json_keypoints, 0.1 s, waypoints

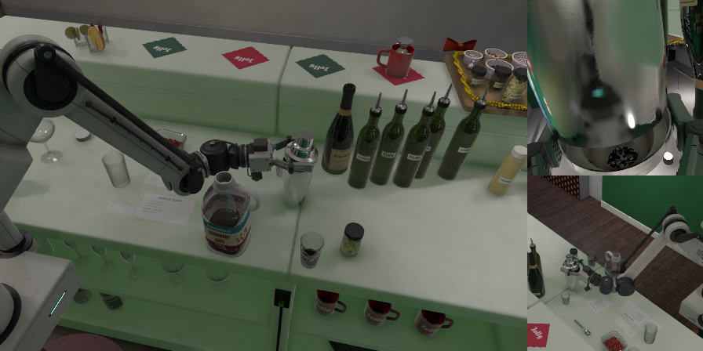R 680 544 185, 98 20 9, -20 98 0, 95. Base. Camera 714 -237 853, -14 70 -70, 98 21 1
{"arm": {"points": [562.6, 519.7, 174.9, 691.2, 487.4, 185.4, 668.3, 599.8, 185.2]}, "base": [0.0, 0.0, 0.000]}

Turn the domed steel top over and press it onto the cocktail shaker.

{"arm": {"points": [561.7, 520.1, 174.5, 687.7, 498.6, 185.1, 670.2, 587.8, 184.8]}, "base": [-0.7, 0.1, 0.000]}
